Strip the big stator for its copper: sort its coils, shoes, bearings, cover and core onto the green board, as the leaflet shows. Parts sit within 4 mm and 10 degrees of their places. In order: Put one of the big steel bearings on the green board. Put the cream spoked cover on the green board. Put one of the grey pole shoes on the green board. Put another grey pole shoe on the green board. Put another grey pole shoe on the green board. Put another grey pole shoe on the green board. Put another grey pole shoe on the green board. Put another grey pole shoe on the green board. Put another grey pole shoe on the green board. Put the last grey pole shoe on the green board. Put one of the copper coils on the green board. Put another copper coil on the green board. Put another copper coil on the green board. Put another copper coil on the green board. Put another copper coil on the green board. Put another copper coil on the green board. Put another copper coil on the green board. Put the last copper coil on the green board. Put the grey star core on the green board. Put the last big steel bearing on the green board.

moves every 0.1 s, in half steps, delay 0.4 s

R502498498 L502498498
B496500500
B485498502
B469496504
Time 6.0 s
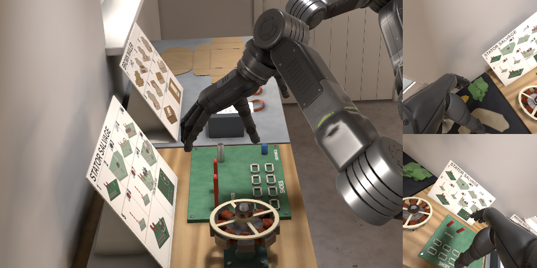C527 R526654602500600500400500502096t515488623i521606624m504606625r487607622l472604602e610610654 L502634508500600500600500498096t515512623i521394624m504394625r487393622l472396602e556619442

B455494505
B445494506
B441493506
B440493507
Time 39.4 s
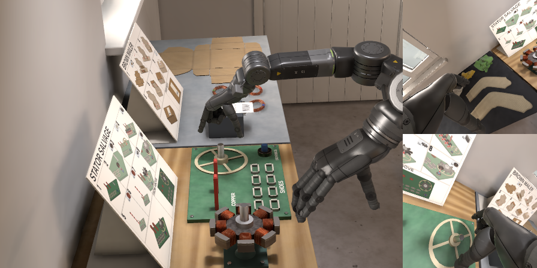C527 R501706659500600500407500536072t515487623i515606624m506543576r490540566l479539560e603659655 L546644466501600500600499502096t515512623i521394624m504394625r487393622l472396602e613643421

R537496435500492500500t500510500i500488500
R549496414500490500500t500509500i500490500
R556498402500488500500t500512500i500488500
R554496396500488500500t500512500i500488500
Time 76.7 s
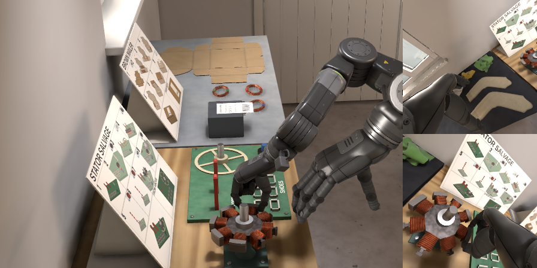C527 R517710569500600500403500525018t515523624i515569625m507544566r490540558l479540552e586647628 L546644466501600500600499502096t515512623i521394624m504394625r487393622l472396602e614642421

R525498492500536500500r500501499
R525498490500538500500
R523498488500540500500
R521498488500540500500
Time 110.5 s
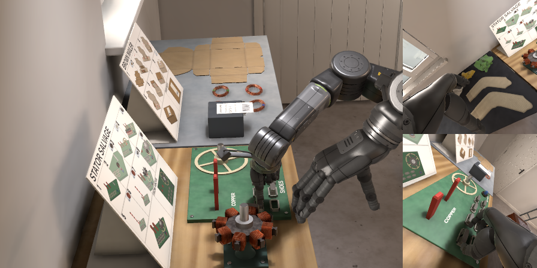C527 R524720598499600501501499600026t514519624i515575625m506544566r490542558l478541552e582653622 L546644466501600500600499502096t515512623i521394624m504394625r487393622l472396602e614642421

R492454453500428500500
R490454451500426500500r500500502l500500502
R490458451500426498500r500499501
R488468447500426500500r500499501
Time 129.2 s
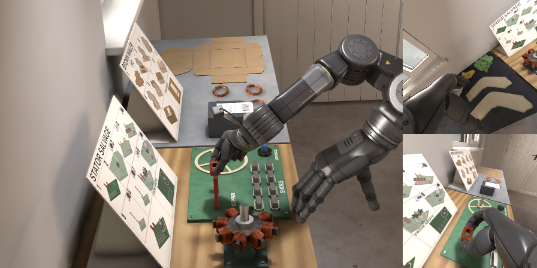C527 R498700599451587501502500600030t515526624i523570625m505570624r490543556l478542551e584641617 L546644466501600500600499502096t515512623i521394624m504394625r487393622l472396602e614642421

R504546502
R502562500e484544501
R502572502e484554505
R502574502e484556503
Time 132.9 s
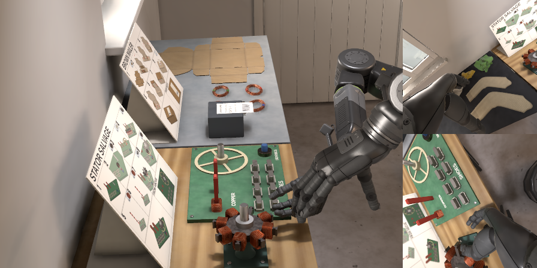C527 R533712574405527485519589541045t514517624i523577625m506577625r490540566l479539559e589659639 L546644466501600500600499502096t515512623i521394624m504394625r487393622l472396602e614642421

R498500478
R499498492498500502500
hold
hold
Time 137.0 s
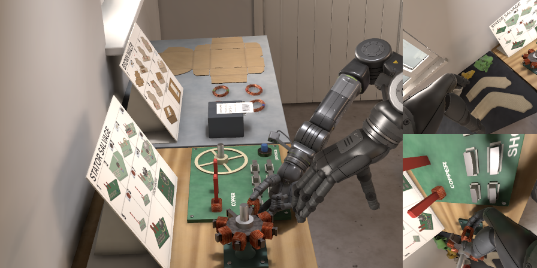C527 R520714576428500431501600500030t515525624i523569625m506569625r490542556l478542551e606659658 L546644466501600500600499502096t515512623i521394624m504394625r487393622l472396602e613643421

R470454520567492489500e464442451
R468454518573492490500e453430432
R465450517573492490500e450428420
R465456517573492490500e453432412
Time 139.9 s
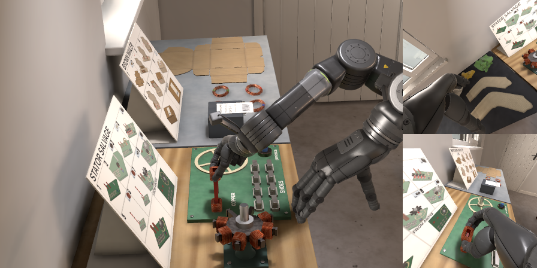C527 R498703598452587501502500600030t515525624i523569625m506569625r490542556l478542551e583644617 L546644466501600500600499502096t515512623i521394624m504394625r487393622l472396602e614642421

R502540500t501505499i500498499m500498499r500501500
R504522502t500499500i500501500m500501500r500499500
Rt500499500i500501500m500501500r500499500
R502502502t500498500i500502500m500502500
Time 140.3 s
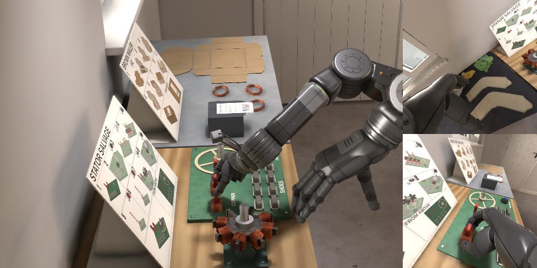C527 R498715598452588501502500600030t515525624i523569625m506569625r490542556l478542551e581649616 L546644466501600500600499502096t515512623i521394624m504394625r487393622l472396602e614642421

Rt500498500i500502500m500502500
R502498500t500495500i500504500m500504500r500500501l500499501
Rm500504500r500498503l501497503
Rr500499506l500499504
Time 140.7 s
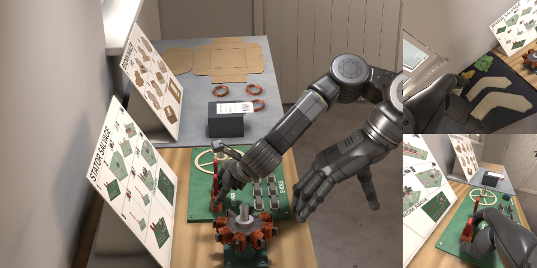C527 R498721598451587501502500600034t515523624i523571625m506571625r490542556l478542551e580653616 L546644466501600500600499502096t515512623i521394624m504394625r487393622l472396602e614642421

R506494502l501498504
R512488501i500501500r500500503l501499505
R524476500r500500502
R540466499r500500502l500500503
R544466498496502502500t500499500i500501500m500501500r500500502
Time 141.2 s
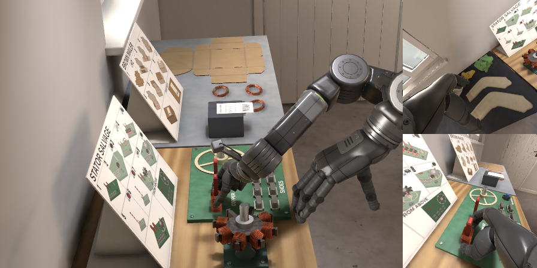C527 R498721598452587501502500600042t515518624i523575625m506576625r490540559l478540553e580653616 L546644466501600500600499502096t515512623i521394624m504394625r487393622l472396602e614642421

R539476495489506507500r500500502
R535488487477514514500r500500502l500500501
R546492478462524523500
R557490468449530530500
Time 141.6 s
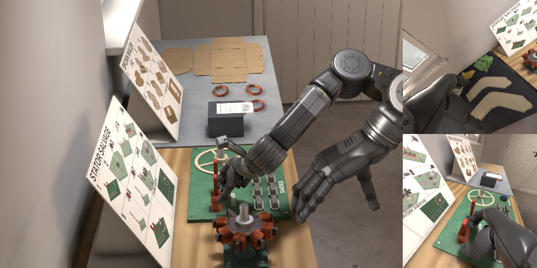C527 R501718598451587501502500600043t515518624i523576625m506576625r490541563l479539558e581649619 L546644466501600500600499502096t515512623i521394624m504394625r487393622l472396602e614642421

R565490463445534534500
R566494457443534536500
R564500453441534535500
R560504451439534535500
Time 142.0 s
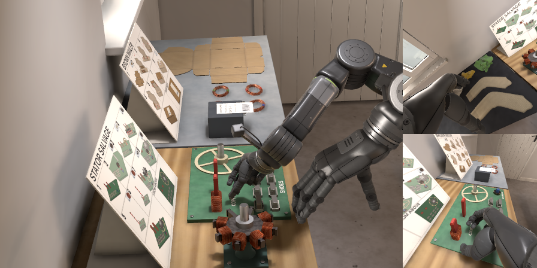C527 R509714595444582494510514599045t515517624i523577625m506577625r490540566l478539559e585647625 L546644466501600500600499502096t515512623i521394624m504394625r487393622l472396602e614642421

R558502448439536537500
R558502447441536535500
R561502445441536535500
R554506446441534535500
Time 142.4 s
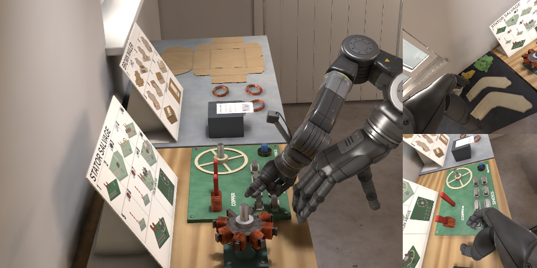C527 R520713587424562482522552583045t515517624i523577625m506577625r490541566l478539559e589648635 L546644466501600500600499502096t515512623i521394624m504394625r487393622l472396602e614642421

R547506444441534537500
R533508436443534536500
R516508431447532532500
R501510436460524525500e463542439
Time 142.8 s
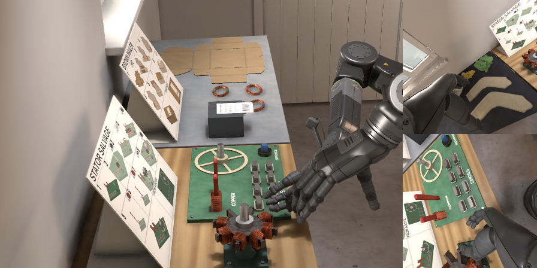C527 R530712576408534483522584550045t515517624i523577625m506577625r490541566l478539559e590654639 L546644466501600500600499502096t515512623i521394624m504394625r487393622l472396602e614642421

R494508447475516516500
R495504467487508509500
hold
hold
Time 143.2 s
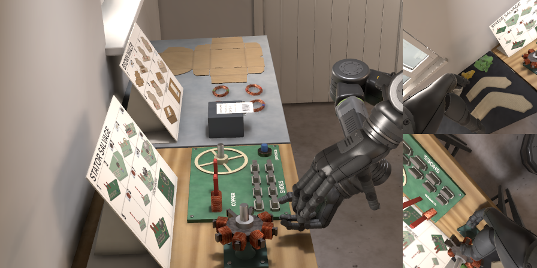C527 R537713565400508497507599512045t515517624i523577625m506577625r490541566l478539559e585664633 L546644466501600500600499502096t515512623i521394624m504394625r487393622l472396602e613642421

hold
hold
R496498502
R490498501
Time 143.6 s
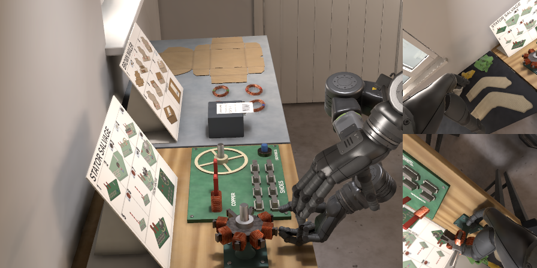C527 R535714558400500504500600500045t515517624i523577625m506577625r490541566l478539559e580668626 L546644466501600500600499502096t515512623i521394624m504394625r487393622l472396602e613642421

R478496502500498500500
R470496504
R461498505
R464498503t500503500i500498500m500498500
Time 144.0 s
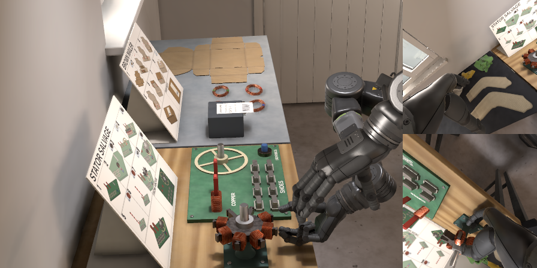C527 R535714558400500504500600500045t515517624i523577625m506577625r490541566l478539559e581668626 L546644466501600500600499502096t515512623i521394624m504394625r487393622l472396602e613642421

R474498502t500508500i500493500m500492500
R486496501t500511500i500489500m500489500
R494498502t500504500i500499500m500499500
Rt501509498i500498500m500498499r500500498l501501498
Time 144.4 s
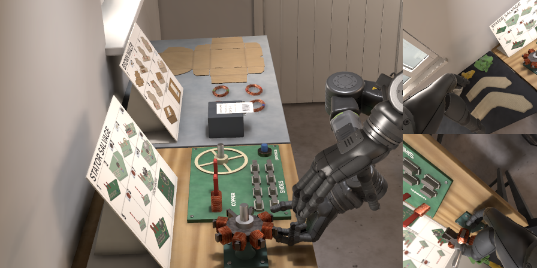C527 R530714558400500503500600500045t515517624i523577625m506577625r490541566l478539559e581668626 L546644466501600500600499502096t515512623i521394624m504394625r487393622l472396602e613642421

Rt502517495i499495498m500495497r500500497
R502498502t502518495i499493498m500493497l501500497
Rt501519495i499491498m500491497r500500497l500500497
R502500506500494500500r500500497
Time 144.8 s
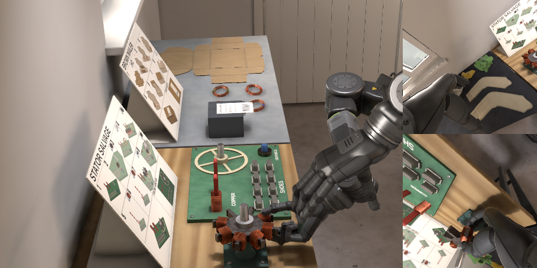C527 R525714558400500503500600500032t515523625i524570625m506570626r490541566l478539559e581669626 L546644466501600500600499502096t515512623i521394624m504394625r487393622l472396602e613642421

R499500514500482500500l500500498e517492535
R492500521500466500500m499492498r500500497l501501498e533488563
R488500529500454500500l501501498e548488582
R483500533500448500500e557490589
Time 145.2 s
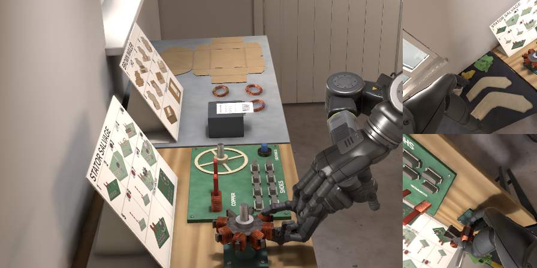C527 R525714558400500503500600500030t515525624i523570625m506570624r490540563l479539556e581669626 L546644466501600500600499502096t515512623i521394624m504394625r487393622l472396602e613642421

R479500532500444500500t502519495r500501498l500500498
R478500530500444500500
R476500528502442500500
R476500524500446500500m500493498r499501498l500501499e532454527
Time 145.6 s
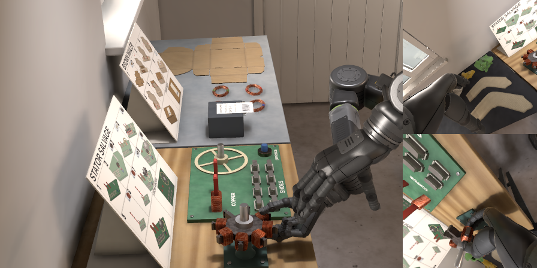C527 R524714560401500484500600500030t515525624i523570625m506569625r490540559l479540554e586667636 L546644466501600500600499502096t515512623i521394624m504394625r487393622l472396602e614642421

R476502520500452498500e516436503
R482498519500466500500e506446494
R492498521
R504498528
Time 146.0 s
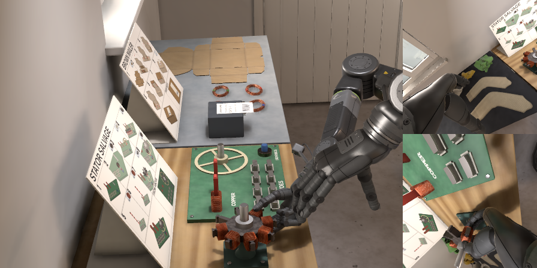C527 R520714564414500450500600500030t515525624i523569625m506569625r491541557l479540552e596664650 L546644466501600500600499502096t515512623i521394624m504394625r487393622l472396602e614642421

R511498539e522496520
R512498545e528508528
R513498543e528514528
R511498535e524512524
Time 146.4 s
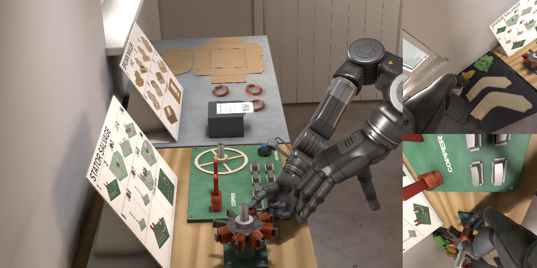C527 R517714566428500431500600500030t515525624i523569625m506569625r490542556l478541551e599655650 L546644466501600500600499502096t515512623i521394624m504394625r487393622l472396602e613643421

R508496527502500500500e519502516
R502490520510498499500e510490505
R494482522524496498500e502480496
R484472525541494495500e495476490
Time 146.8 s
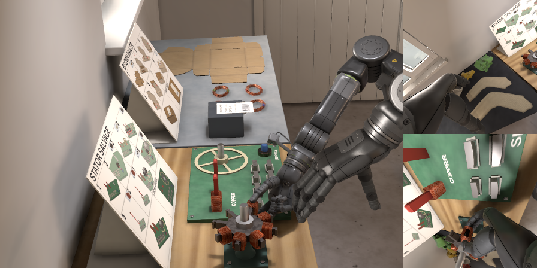C527 R519714573428500431500600500030t515525624i523570625m506569625r490542556l478541551e604656655 L546644466500600500600500502096t515512623i521394624m504394625r487393622l472396602e613643421

R476464522557492491500e480476474
R468456522567492489500e463462455
R467452517571492490500
R467454517573492490500
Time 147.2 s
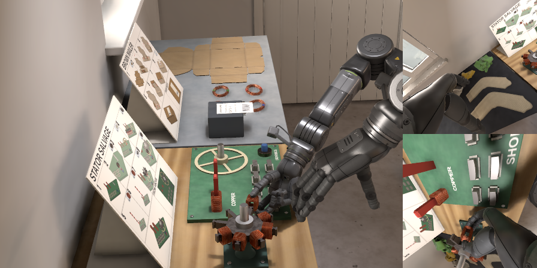C527 R519713579429505430501600507030t515525624i523570625m506570625r490542556l478541551e607655657 L546644466500600500600500502096t515512623i521394624m504394625r487393622l472396602e614642421

R467454517573490490500
R465456517573492490500
R465458517573492490500e455462408
R464468519573492490500e453478406
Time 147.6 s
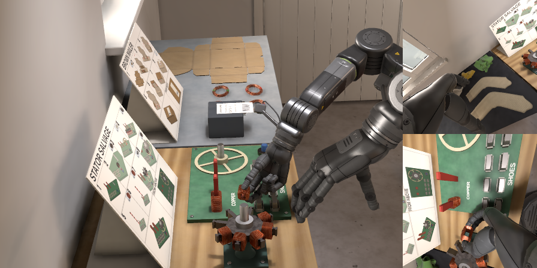C527 R515708583433533433505591540030t515526624i523570625m506570625r490542556l478541551e602648651 L545644466501600500600499502096t515512623i521394624m504394625r487393622l472396602e614642421

R466478525575492490500e457494412
R465490531571492492500e458508420
R467498535563492493500e461520433
R469502536549494494500e472524454
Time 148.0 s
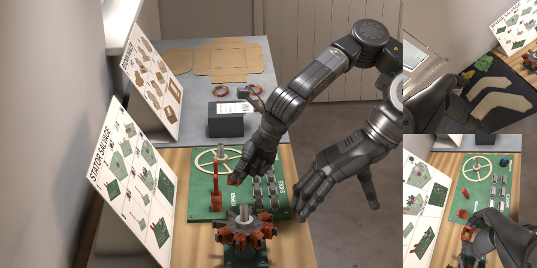C527 R508701587442569456506557582030t515525624i523570625m506570625r490542556l478541551e594638635 L546644466501600500600499502096t515512623i521394624m504394625r487393622l472396602e614642421

R478506530532496497500e476530474
R484498521516498499500
hold
R500498506502500502500
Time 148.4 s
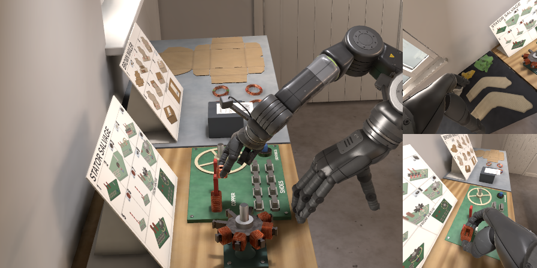C527 R501699594449585488503515599030t515525624i523570625m506570625r490542556l478541551e587638620 L546644466501600500600499502096t515512623i521394624m504394625r487393622l472396602e614642421

hold
hold
R502500500500502498500
R502504498502504496500
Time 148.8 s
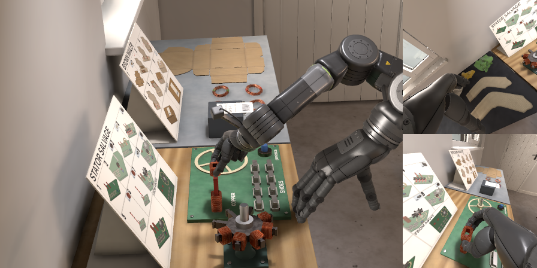C527 R498700598451587500501500600030t515525624i523570625m506570625r490542556l478541551e584641617 L546644466501600500600499502096t515512623i521394624m504394625r487393622l472396602e614642421

R502510498
R502514498
R502518502
R502522502
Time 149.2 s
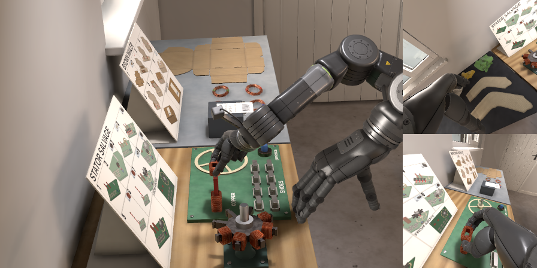C527 R498700599450587501501500600030t515525624i523570625m506570625r490542556l478541551e584641617 L546644466501600500600499502096t515512623i521394624m504394625r487393622l472396602e614642421

R502536502
R502548502e488536503
R504552500e487544507
R502542502t501514497i499493499m500494498r500501500e490538505
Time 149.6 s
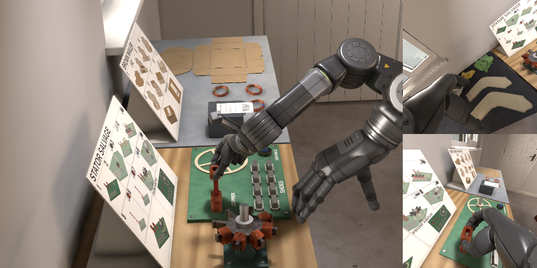C527 R498703598452588503503499600030t515525624i523570625m506570625r490542556l478541551e583643616 L546644466501600500600499502096t515512623i521394624m504394625r487393622l472396602e614642421

R502526500t500505499i500498499m500498499e494524502
R502512502t500499500i500501500m500501500r500499500
Rt500499500i500501500m500501500r500499500
Rt500498500i500502500m500502500
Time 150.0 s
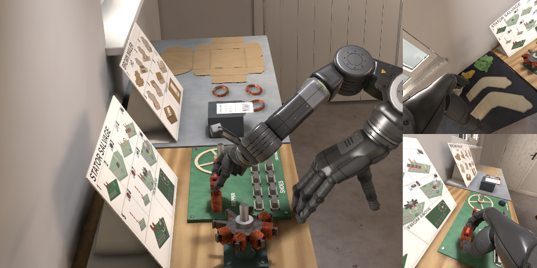C527 R498712598452588503503499600030t515525624i523570625m506570625r490542556l478541551e581649616 L546644466501600500600499502096t515512623i521394624m504394625r487393622l472396602e614642421

R502498500t500498500i500502500m500502500
Rt500494500i500505500m500505500r500500501l500499501
Ri500503500m500504500r500499502l501498503
Rr500499506l500498505
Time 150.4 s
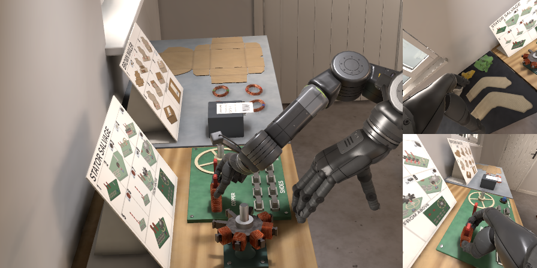C527 R498715598452588503503499600033t514524624i523572625m506571625r490542556l478541551e580651617 L546644466501600500600499502096t515512623i521394624m504394625r487393622l472396602e614642421

R506496500r500499504
R514490501r500500503
R526478502t501500500r500500502l501500502
R540464501r500500502
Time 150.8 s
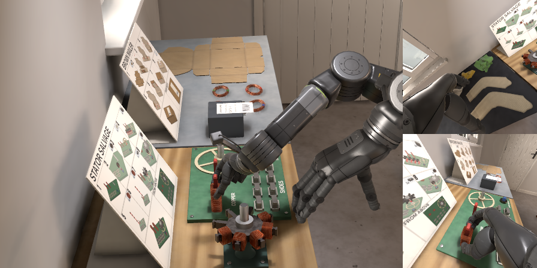C527 R498715598452588503503499600042t514519624i523576625m506576625r490541557l478540552e580651617 L546644466501600500600499502096t515512623i521394624m504394625r487393622l472396602e614642421

R544464498496502502500t500499500i500501500r500500502l501500502
R537478493487506507500r500500502l500500502
R535494485477514514500r500500502
R544502475462524523500r500500502
